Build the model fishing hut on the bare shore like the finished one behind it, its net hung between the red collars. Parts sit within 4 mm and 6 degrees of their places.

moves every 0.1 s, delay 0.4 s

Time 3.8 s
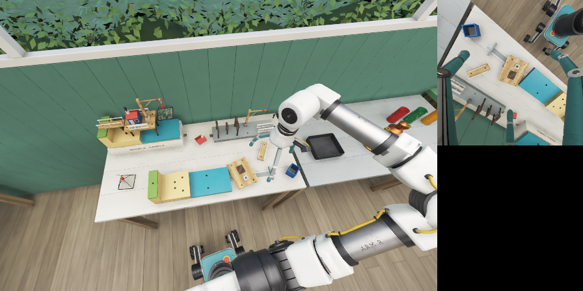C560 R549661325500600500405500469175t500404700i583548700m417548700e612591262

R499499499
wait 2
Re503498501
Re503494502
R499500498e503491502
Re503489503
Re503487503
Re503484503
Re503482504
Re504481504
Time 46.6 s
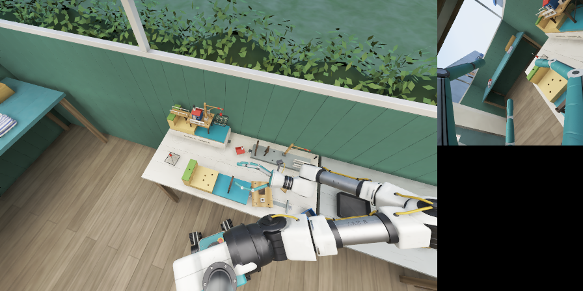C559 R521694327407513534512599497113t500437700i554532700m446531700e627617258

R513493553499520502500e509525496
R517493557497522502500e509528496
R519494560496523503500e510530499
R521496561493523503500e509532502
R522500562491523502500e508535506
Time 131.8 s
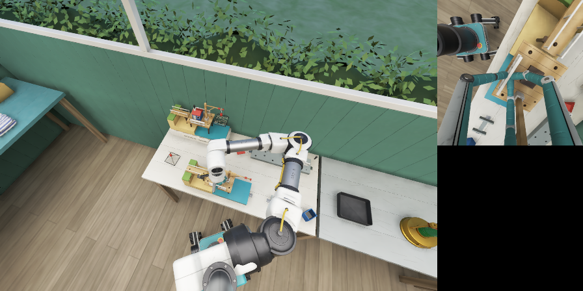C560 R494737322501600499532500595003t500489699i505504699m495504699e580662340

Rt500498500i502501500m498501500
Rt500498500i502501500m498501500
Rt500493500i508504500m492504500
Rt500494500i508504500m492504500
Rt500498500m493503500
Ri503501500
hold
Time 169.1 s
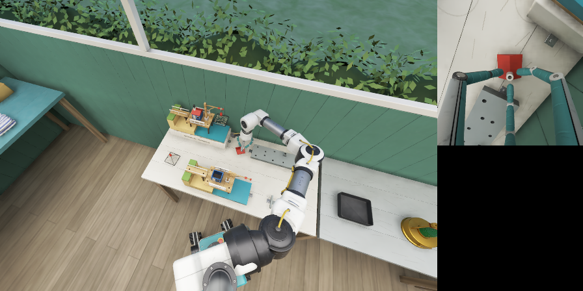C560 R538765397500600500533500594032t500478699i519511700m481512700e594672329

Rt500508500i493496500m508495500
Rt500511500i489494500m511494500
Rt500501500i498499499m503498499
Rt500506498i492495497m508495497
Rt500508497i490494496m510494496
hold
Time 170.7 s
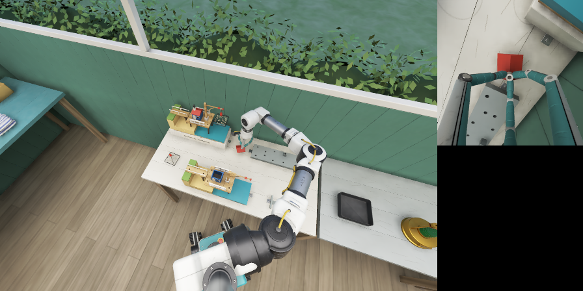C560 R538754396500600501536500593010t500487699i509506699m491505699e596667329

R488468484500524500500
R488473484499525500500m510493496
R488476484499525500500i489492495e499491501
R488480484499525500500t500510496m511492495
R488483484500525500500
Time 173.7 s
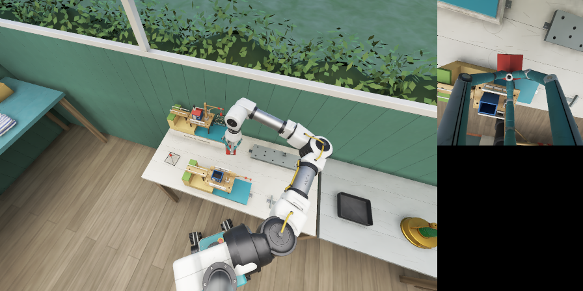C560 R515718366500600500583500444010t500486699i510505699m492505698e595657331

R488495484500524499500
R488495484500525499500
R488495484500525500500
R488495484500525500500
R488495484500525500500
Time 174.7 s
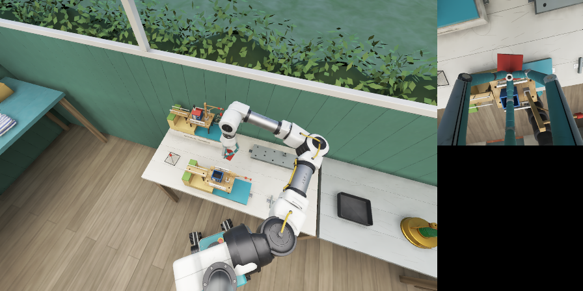C560 R508716357500600500543500410010t500487699i510505699m491505698e591656333

R488496484500525500500
R488496484500525500500
R488497484500525500500
R488497484500525500500
R488497484500525500500
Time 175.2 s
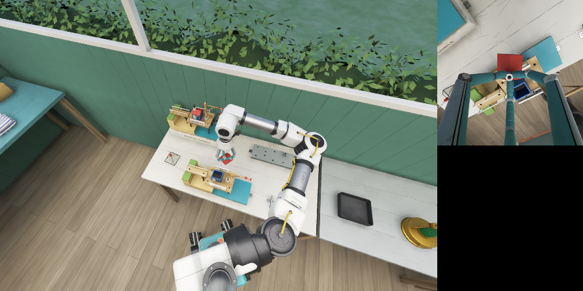C560 R503715351500600500510500400010t500487699i510505699m491505698e589655335

R488497484500525500500
R488498484500525500500t500510497m509492496
R488498484499525500500
R488499484499525500500
R488500483499525500500
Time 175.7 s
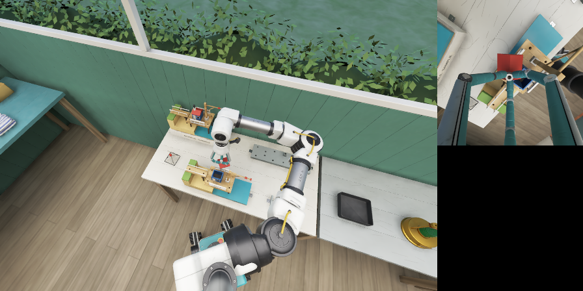C560 R499714346500600500475500403010t500487699i510505699m491505698e585655337

R488501483500525499500
R488503483500525499500
R488505485500524499500e492499504
R490510488500519500500
R494514491500513500500
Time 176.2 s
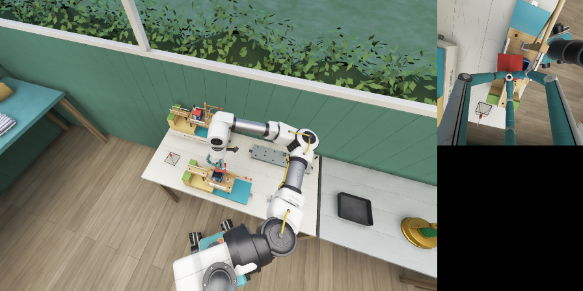C560 R494714340500600499444499417010t500486699i509505699m491505698e581655339

R496512495
R498507497
hold
hold
hold
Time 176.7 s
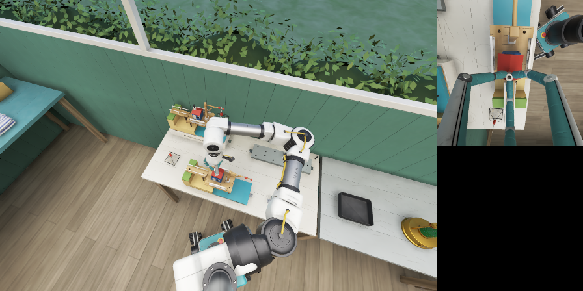C560 R491717336500600499426500433010t500486699i509505699m491505698e578655340

hold
R498501498500498498500
R497503498500495496500
R496505498500494496500
R496506498500495496500
R497507498
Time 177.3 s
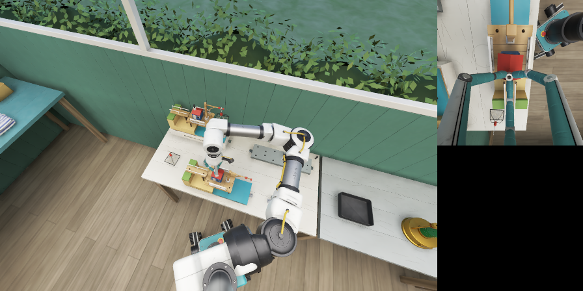C560 R491718335500600499425500433010t500486699i509505699m491505698e578655340

R499507498
R499506499
hold
hold
hold
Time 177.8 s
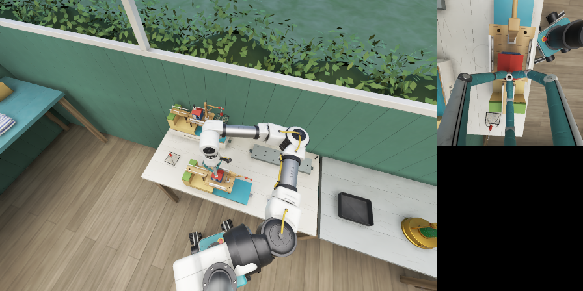C560 R491721335505600499429503429010t500486699i509505699m491505698e574656342

Rt500506498i493494497m506496498
Rt500501500i499499500m501499500
Rt500499500i501500500m499500500
Rt500499500i501501500m499501500
Rt500498500i502501500m498501500
Rt500498500i502501500m498501500
Rt500497500i503502500m496502500
Rt500499500i502501500m496502500
Ri502502500m496502500
Rt500499500i502502500
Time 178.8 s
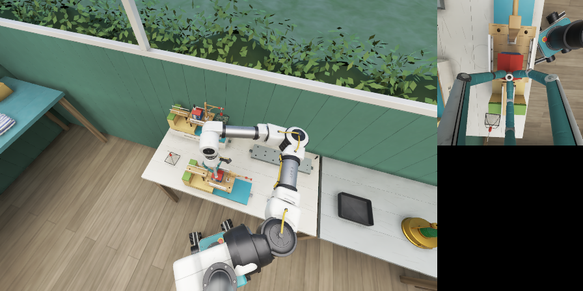C560 R490722335505600499429503429015t500483699i512506699m489506699e574657342

Rt500499500m498501500
Ri502501500
Rm499501500
Rm500501501
hold
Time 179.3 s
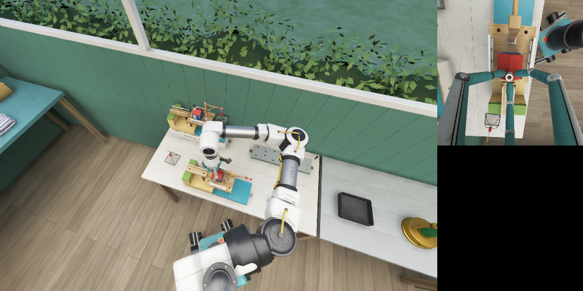C560 R491722335505600499429503429025t500481699i516509699m484509699e574657342

hold
R499491498t500499500i501500500m499500500e504493498
R498483500
R493476507t500499500
R491476517
R505481531
R525488541
R546496543501502500500
R559501540502503500500
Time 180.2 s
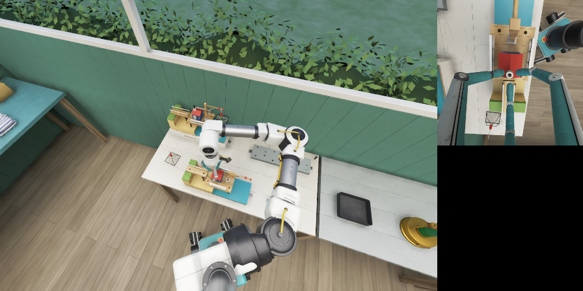C559 R489720337505600499429503429027t500480699i518510699m482510700e573655343

R565506533502504500500
R568508526502504500500
R570510520502505500500
R571512515503505500500
R572513511503506500500
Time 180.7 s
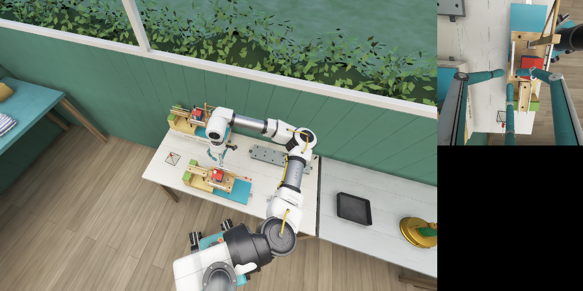C560 R503717353505600499428503431027t500480699i518510699m482510700e588655336

R572514509503506500500
R572514508503506500500
R572514508502506500500
R572514508503506500500
R573514509503506500500
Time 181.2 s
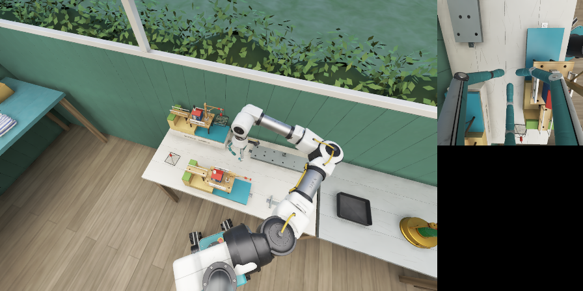C560 R530722361504600502423505436027t500480699i518510699m482510700e609657319

R573514509503506500500
R573513508503506500500
R573513508502506500500
R572513508502506500500
R573514508503506500500
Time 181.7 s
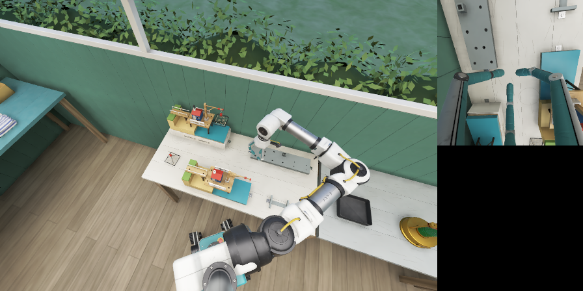C560 R559728365504600505418506442027t500480699i518510699m482510700e623657300

R572514509503507500500e513498469
R573514508503507500500e510499473
R573514508503506500500e508501478
R573514508503506500500e506500483
R573514508503506500500e505501489
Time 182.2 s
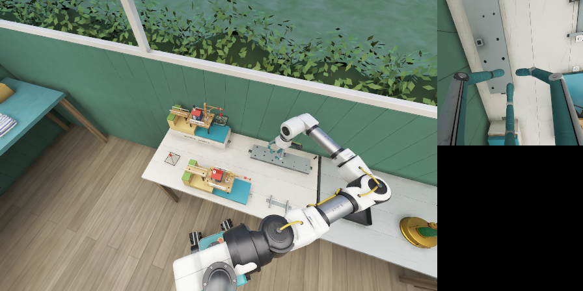C560 R588734369503600507414507450027t500480699i518510699m482510700e629655285

R573513508503506500500
R572514508503506500500
R573514508503506500500
R573514508503506500500
R572515508503506500500
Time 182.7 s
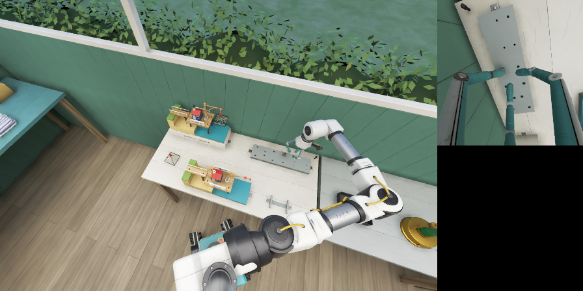C559 R617739373503599510410507458027t500480699i518510699m482510700e631655278

R570517508503506500500
R563526507503506500500
R554535506502505500500
R537536504
R522530502502502499500
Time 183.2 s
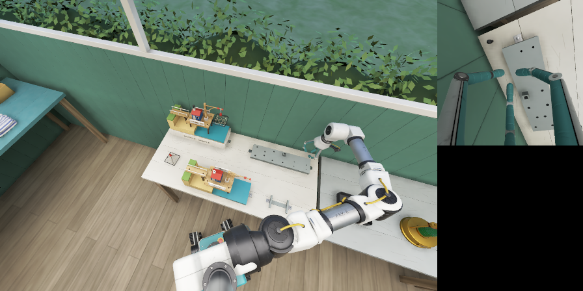C559 R646746377503599513407507465027t500480699i518510699m482510700e630655280

R509518499
R503508498501501499500
hold
hold
hold
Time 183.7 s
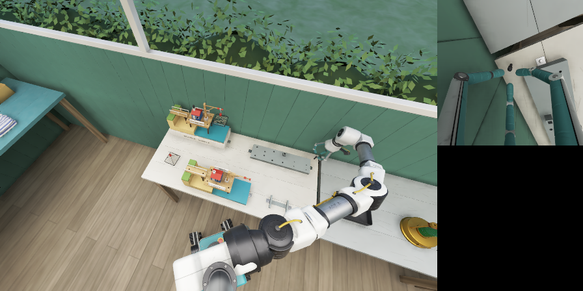C560 R663759379503599515405507470027t500480699i518510699m482510700e627659288

hold
hold
hold
R497498497
R496497497
hold
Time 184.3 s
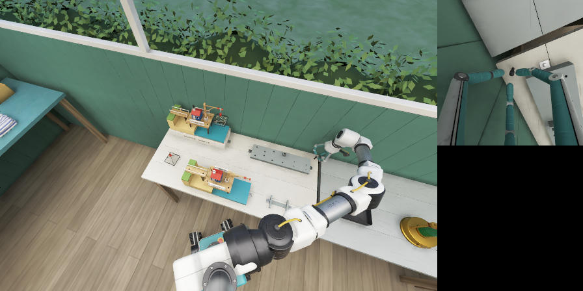C560 R664761379503599515405508471027t500480699i518510699m482510700e627659289

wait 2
R498505498
R498512498
R498518499
R498518501500500501500
R498513500
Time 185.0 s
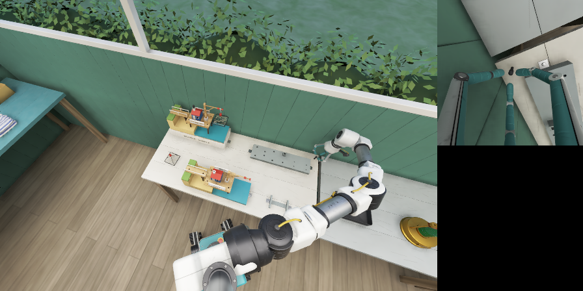C560 R663761379503599515405508471027t500480699i518510699m482510700e627659288

hold
hold
hold
hold
Rt500505500i496498500m505497500
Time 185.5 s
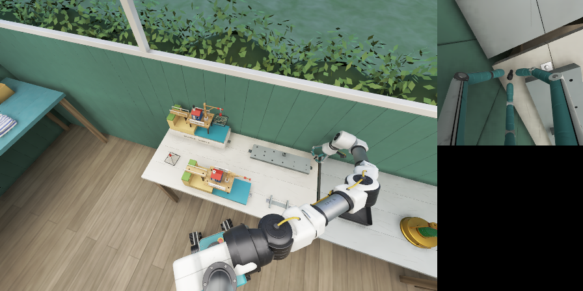C560 R663767379502599515405507471027t500480699i518510699m482510700e626661291

Rt500510500i491495500m509495500
Rt500503499i496498499m505497498
Rt500501500i500500501m501500500
Rt500503501i497499501m502499501
Rt500503499i496498499m504498499
Rt500501500i498499500m501499500
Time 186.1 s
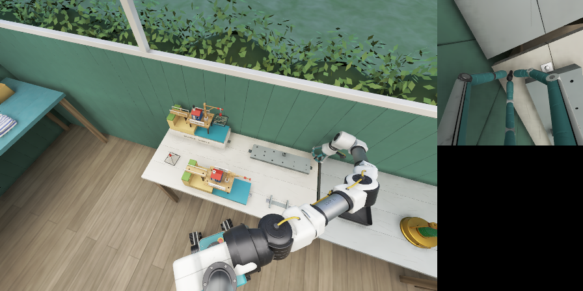C560 R663768379502599515405507471012t500487699i511506699m489506699e626662291

Rt500503499i497498499m503499499
Rt500507498i492495497m508496497
Rt500508498i491495497m509495497
Ri491495497
Rt500506498
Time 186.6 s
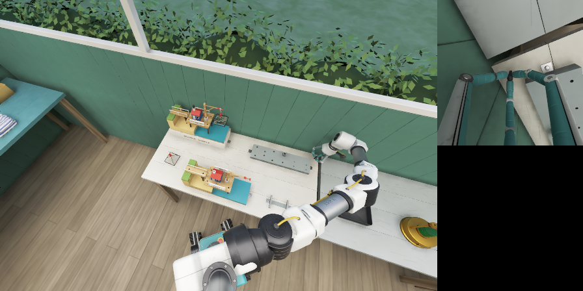C560 R663768379502599515405507471010t500489699i510506700m490505699e626662291

hold
Rm509495497
hold
hold
R498489498
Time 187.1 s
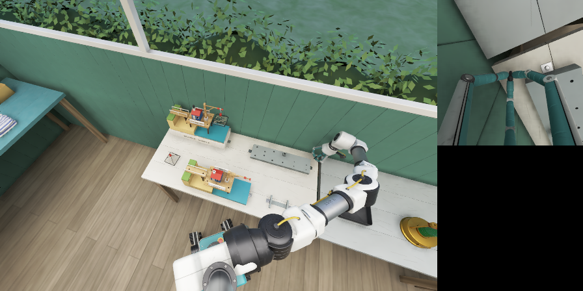C560 R663768379502599515405507471007t500490699i509506699m491505699e626662291

R496479498
R487464497500499500500
R475454495500498500500
R459452492500497500500
R445457490500496500500
R435465489499495500500e508494477
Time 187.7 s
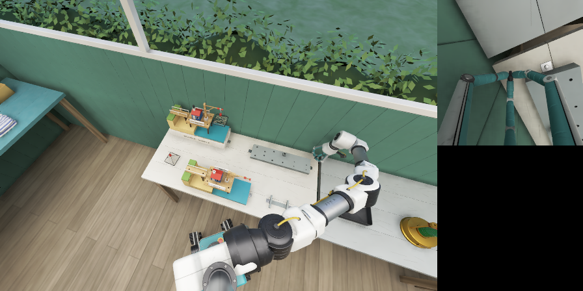C560 R662764379502599515405507471007t500490699i509506699m491505699e627660289

R430471488499495500500e506497482
R428475488499495500500e505499486
R428476488500495500500e503499490
R428476488500495500500
R427477488500494501500
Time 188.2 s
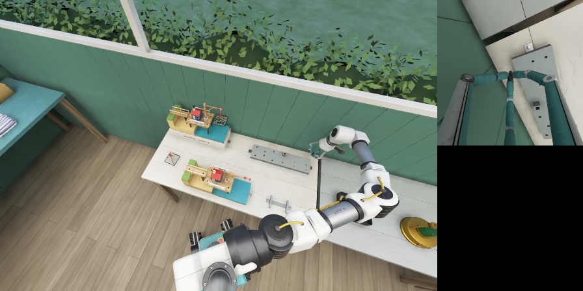C559 R644748377502599515406507466007t500490699i509506699m491505699e631655278

R427477488499494501500
R427477488499494501500
R428476488499495500500
R428476488500495500500
R428477488500495500500
